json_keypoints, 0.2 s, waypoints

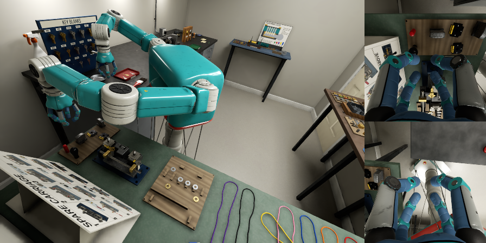R 342 -227 218, 0 0 -100, -100 1 0, 27, tips 0 -20 123, 20 0 123, 0 21 123, -20 0 123. L 535 80 185, 0 0 -100, -10 -99 0, 28, tips 0 21 123, 21 0 123, 0 -20 123, -21 0 123. Base. Camera 395 709 661, -41 -65 -64, -89 43 14
{"right": {"points": [342.7, -226.9, 338.4, 366.0, -227.1, 218.4, 318.6, -226.7, 218.5], "thumb": [0.0, -20.1, 122.7], "index": [20.3, 0.0, 123.2], "middle": [0.0, 20.7, 123.3], "ring": [-20.3, 0.0, 123.3]}, "left": {"points": [534.2, 80.0, 304.6, 532.2, 56.1, 184.6, 537.1, 103.7, 184.6], "thumb": [0.0, 20.9, 122.9], "index": [20.8, 0.0, 123.0], "middle": [0.0, -20.3, 123.1], "ring": [-20.6, 0.0, 123.3]}, "base": [0.0, 0.0, 0.000]}

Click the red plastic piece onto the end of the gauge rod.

{"right": {"points": [342.2, -226.9, 338.7, 365.5, -227.2, 218.7, 318.1, -226.8, 218.8], "thumb": [0.0, -20.3, 122.7], "index": [20.0, 0.0, 122.8], "middle": [0.0, 20.8, 123.3], "ring": [-20.6, 0.0, 123.4]}, "left": {"points": [547.2, 80.1, 293.2, 545.2, 56.3, 173.2, 550.1, 103.8, 173.2], "thumb": [0.0, 21.0, 123.0], "index": [20.4, 0.0, 122.4], "middle": [0.0, -19.9, 122.6], "ring": [-20.4, 0.0, 123.5]}}
